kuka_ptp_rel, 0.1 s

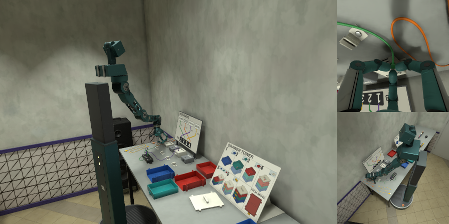R joints -17 32 43 -15 -106 18, 508 36 32, 27 -36 -89, 96 16 22, 8, tips 0 -14 136, 13 7 136, -7 4 132. Torso joints 793. Base. Camera -837 -1585 825, 64 73 -23, 74 -67 -6

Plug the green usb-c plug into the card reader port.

PTP_REL {A1 -0.37, A2 0.17, A3 -0.99, A4 -0.42, A5 0.87, A6 0.83}
GRIP(0.0)
SET_thumb({thumb_x 0.0, thumb_y -0.5, thumb_z 1.0})
SET_index({index_x 1.0, index_y 0.5, index_z 1.0})
